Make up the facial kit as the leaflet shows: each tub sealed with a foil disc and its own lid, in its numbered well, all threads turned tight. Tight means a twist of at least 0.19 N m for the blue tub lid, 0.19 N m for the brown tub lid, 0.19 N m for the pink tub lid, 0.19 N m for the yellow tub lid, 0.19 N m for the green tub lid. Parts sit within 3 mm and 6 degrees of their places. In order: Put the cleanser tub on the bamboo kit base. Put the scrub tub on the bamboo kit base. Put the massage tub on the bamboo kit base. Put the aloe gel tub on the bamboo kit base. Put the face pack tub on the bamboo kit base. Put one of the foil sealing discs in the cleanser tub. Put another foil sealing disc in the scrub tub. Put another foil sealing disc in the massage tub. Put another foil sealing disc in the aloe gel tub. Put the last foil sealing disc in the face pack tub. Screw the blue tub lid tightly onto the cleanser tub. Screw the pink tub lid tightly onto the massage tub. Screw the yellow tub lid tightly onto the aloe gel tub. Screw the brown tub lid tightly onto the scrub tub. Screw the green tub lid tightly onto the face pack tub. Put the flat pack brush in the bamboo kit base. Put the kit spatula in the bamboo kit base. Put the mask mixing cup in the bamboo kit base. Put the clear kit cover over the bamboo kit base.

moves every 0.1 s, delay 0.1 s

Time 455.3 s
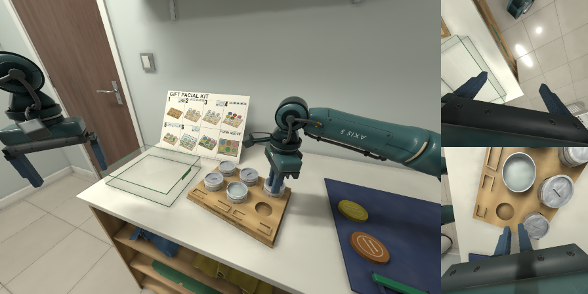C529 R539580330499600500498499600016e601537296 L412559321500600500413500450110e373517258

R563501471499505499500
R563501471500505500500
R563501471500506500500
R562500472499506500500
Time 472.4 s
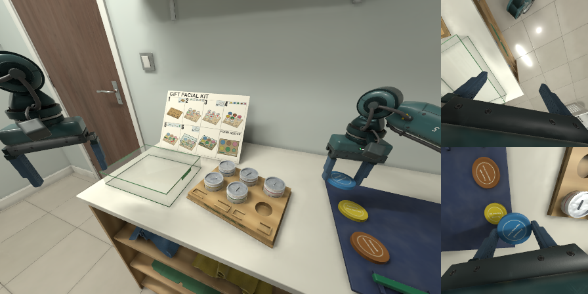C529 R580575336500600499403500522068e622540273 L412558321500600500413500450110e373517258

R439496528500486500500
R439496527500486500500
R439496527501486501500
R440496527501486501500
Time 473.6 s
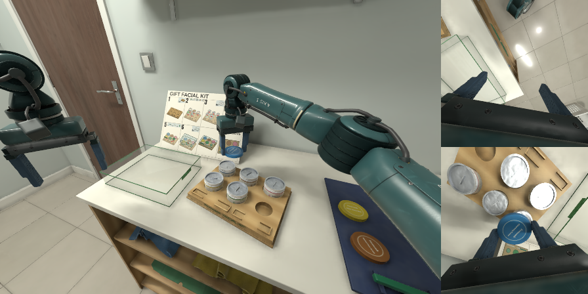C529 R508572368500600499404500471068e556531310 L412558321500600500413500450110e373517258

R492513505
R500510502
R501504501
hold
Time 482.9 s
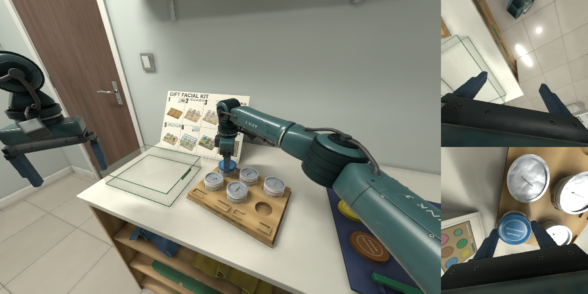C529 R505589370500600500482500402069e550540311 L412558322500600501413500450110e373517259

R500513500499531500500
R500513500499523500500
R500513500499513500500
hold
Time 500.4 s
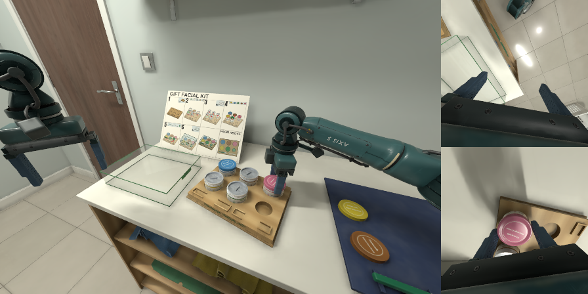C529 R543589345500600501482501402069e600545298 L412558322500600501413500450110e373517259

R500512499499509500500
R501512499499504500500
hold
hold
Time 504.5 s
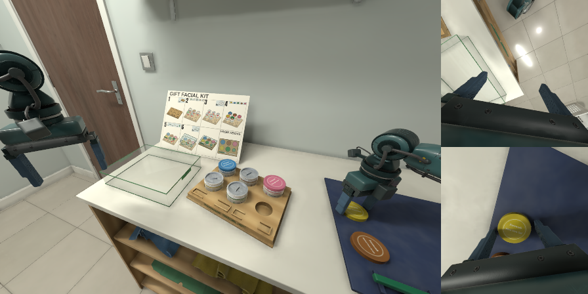C529 R596597327501600500599499516081e629547260 L412558321500600500413500450110e373517258

hold
R500500500500500500477
hold
hold
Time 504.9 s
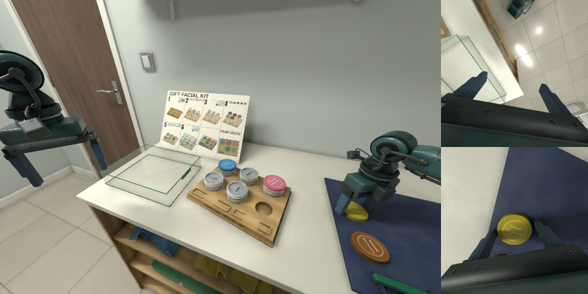C529 R596598327501600500599499516079e629547260 L412558321500600500413500450110e373517258

hold
hold
hold
R500487500501499500500
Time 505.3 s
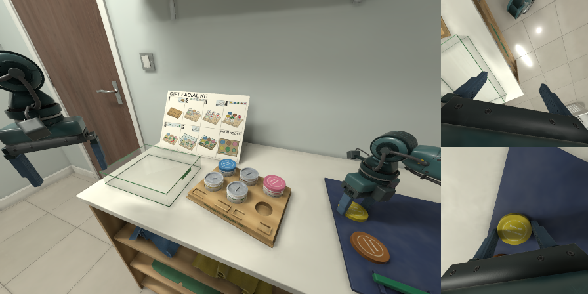C529 R596598327501600500599499516069e629547260 L412558321500600500413500450110e373517258

R498473500501496500500
R488461502500484500500
R476460505499471500500
R465469508499459500500e488491528
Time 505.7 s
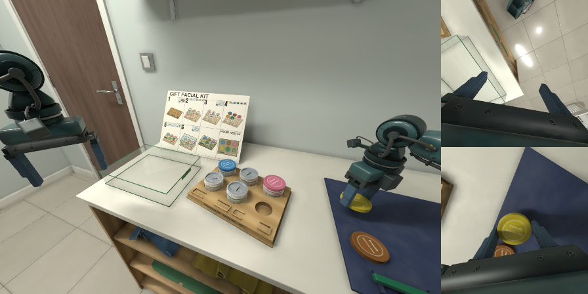C529 R593586327500600501595500531069e628546261 L412558321500600500413500450110e373517258

R458482510500453499500e485492531 Le500498500
R454491511500451499500
R453494511500450500500
R453495511499450500500
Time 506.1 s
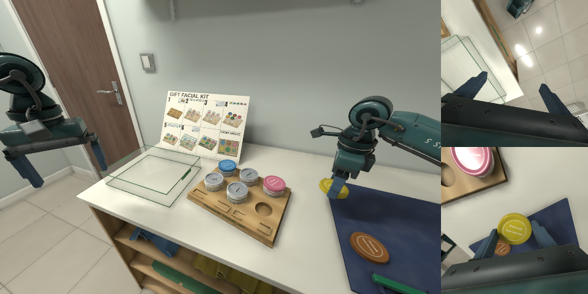C529 R576579331501600500555499584069e622543274 L412559321500600500413500450110e373517258

R453495511500450500500e475495532 Le501500500
R452495512500450500500e474487529
R453495511500450500500e472488528
R452495511500449500500e468489528
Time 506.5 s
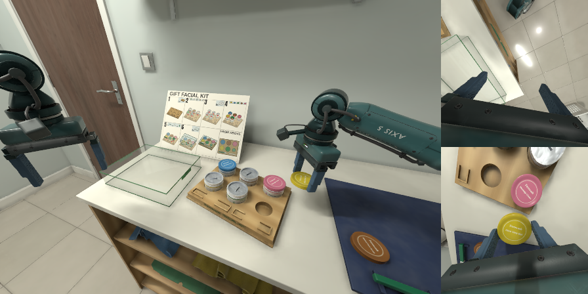C529 R556577336500600500485500599069e612540287 L412558321500600500413500450110e373517258

R453496511500450500500e469487524
R453495511500450500500e466487523
R453494511500449500500
R453496511500449500500
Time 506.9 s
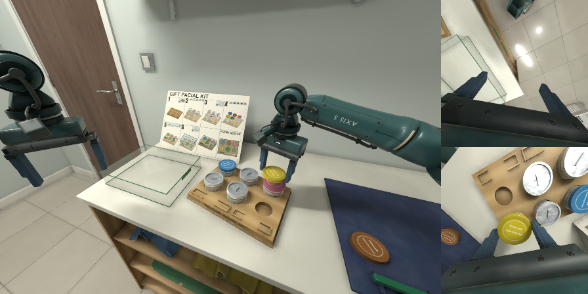C529 R536575341500600500423500564069e598535298 L412558322500600501413500450110e373516258

R453495511500450500500
R453495511500450500500
R453495511500450500500
R452495511501450500500
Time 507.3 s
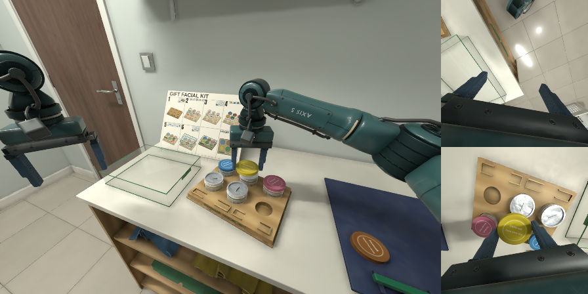C529 R516573346500600499400500497069e580533306 L412558321500600500413500450110e373516258

R452496511501453500500
R456500510501465500500
R463505509500477500500
R477510506500489501500
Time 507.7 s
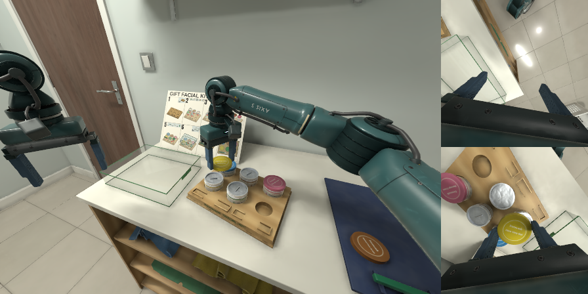C529 R497572350500600500419500442069e560532310 L412558321500600500413500450110e373516258

R490513503500496501500
R498510501
hold
hold
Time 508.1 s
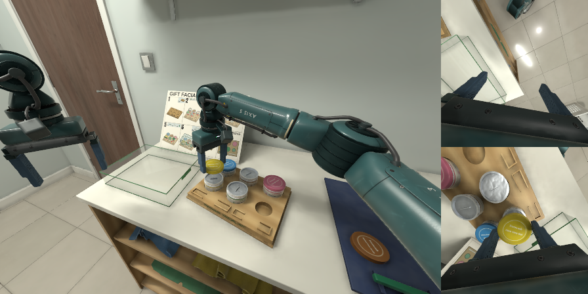C529 R493576351500600499423499436069e554534310 L412558321500600500413500450110e373516258

hold
R501510499503500501500
R502520499506500503500
R502523498507500504500
R502519498506500503500
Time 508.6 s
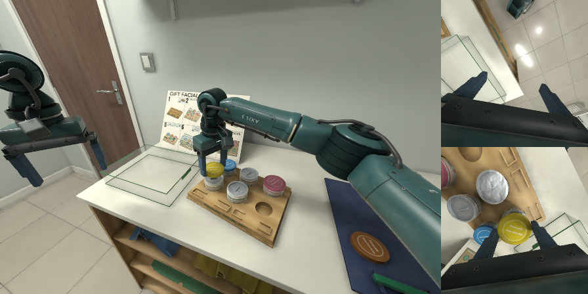C529 R493580351498600504423501436069e557536310 L412558321500600500413500450110e373516258

R501513499
R500507500
R498503502
R496501504
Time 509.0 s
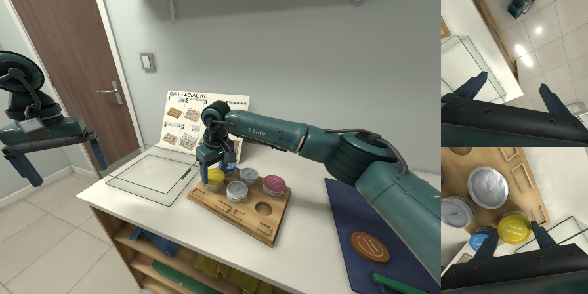C529 R494586350495600509423502437069e562539310 L412558321500600500413500450110e373516258

R497502503500500497500
R499502502500500494500
R501501501500500494500
R502501501498500497500
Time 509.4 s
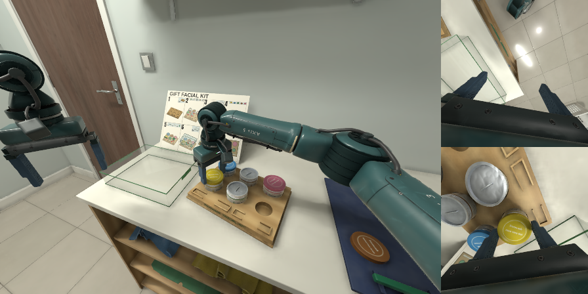C529 R493587351500600509423505436069e558539310 L412558321500600500413500450110e373516258

R502502501494501500500
R501503500492501502500
R500503500495500502500
R501502500
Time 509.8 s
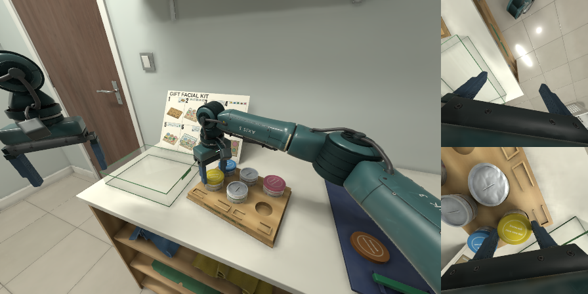C529 R493587351501600502423502437069e555539311 L412558321500600500413500450110e373516258

hold
hold
R500503500500510499500
R500506500500529500500
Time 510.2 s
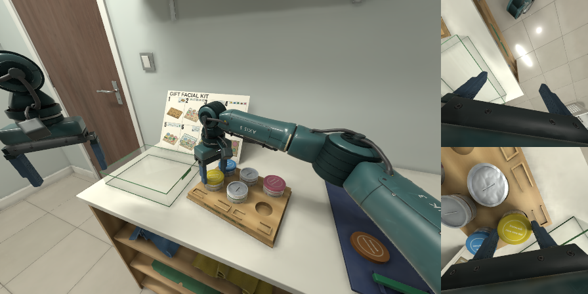C529 R493587351499600500423500436069e556540311 L412558322500600500413500450110e373516258

R500508500500543500500
R500510500500548500500
R500510500499550500500
R500511500499550500500
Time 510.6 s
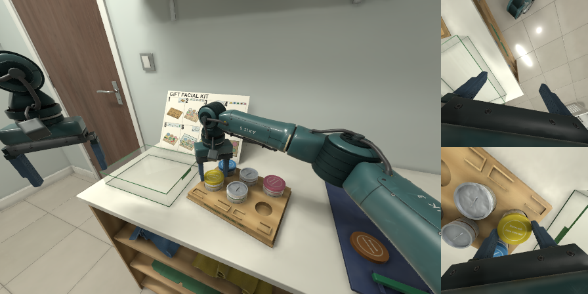C529 R493588352499600500401499483069e555540311 L412558322500600501413500450110e373516259

R500512500499549500500
R500512500499549500500
R500511500499550500500
R500512500499549500500
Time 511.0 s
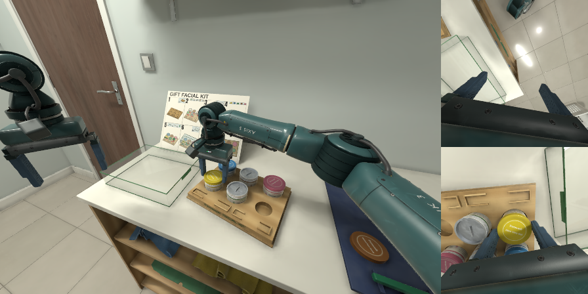C529 R493588352500600501414499551069e555540311 L412558322500600501413500450110e373517259

R500512500499549500500
R500511500500549501500
R501512500500549501500
R501512500499550501500
